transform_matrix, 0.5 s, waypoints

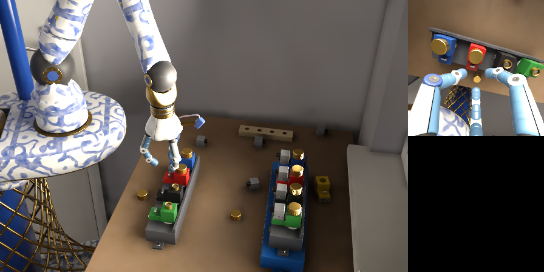R 334 -170 941, 1 1 -100, -55 -84 -1, 40, tips 0 -28 146, 24 14 146, -24 14 146. Base. Camera 301 -1218 1758, 10 81 -58, 99 -13 0
matrix: 0.837 -0.547 0.005 0.334 -0.547 -0.837 0.008 -0.170 0.000 -0.010 -1.000 0.941; gripper: 0.040; thumb: 0.000 -0.028 0.146; index: 0.024 0.014 0.146; middle: -0.024 0.014 0.146
base: 0.000 0.000 0.000

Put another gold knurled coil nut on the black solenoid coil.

matrix: 0.945 0.327 -0.001 0.300 0.327 -0.945 0.008 -0.170 0.002 -0.007 -1.000 0.923; thumb: 0.000 -0.027 0.147
